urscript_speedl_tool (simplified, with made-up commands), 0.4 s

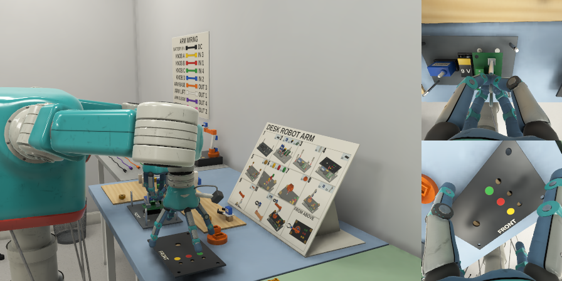R -68 393 867, 0 100 1, -91 1 -42, 126, tips 0 -73 123, 95 0 110, 0 72 124, -96 0 109. L -159 379 1115, -1 100 1, 94 1 -34, 0, tips 0 6 122, 6 0 123, 0 -7 123, -6 0 123. Base. Camera 450, 0 19 98, 100 1 0

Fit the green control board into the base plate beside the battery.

right: speedl(in_tool([0.000, 0.000, 0.000, 0.00, 0.00, 0.00]), a=5)
right: rq_move(0)
right: set_thumb([0.000, 0.000, 0.000])
right: set_index([0.000, 0.000, 0.000])
right: set_middle([0.000, 0.000, 0.000])
right: set_ring([0.000, 0.000, 0.000])
left: speedl(in_tool([-0.001, 0.001, 0.030, 0.00, 0.00, 0.00]), a=5)
left: rq_move(255)
left: set_thumb([0.000, 0.000, 0.000])
left: set_index([0.000, 0.000, 0.000])
left: set_middle([0.000, 0.000, 0.000])
left: set_ring([0.000, 0.000, 0.000])
set_base([0.000, 0.000, 0.000])
